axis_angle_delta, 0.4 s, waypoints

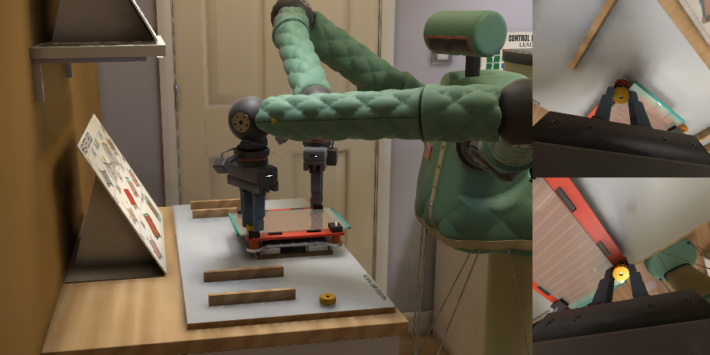R 547 299 88, 0 0 -100, -33 -94 0, 26. L 714 473 90, 0 0 -100, 47 -88 0, 27. Base. Camera 872 1803 501, -13 -96 -23, -99 14 -1

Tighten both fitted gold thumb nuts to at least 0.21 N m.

right position: 0.0 -0.1 0.0; rotation: -0.58 -0.16 -0.80 0.2; gripper: 0.0
left position: 0.0 0.0 0.1; rotation: -0.01 0.01 -1.00 14.6; gripper: 0.0
base: 0.0 0.0 -0.1
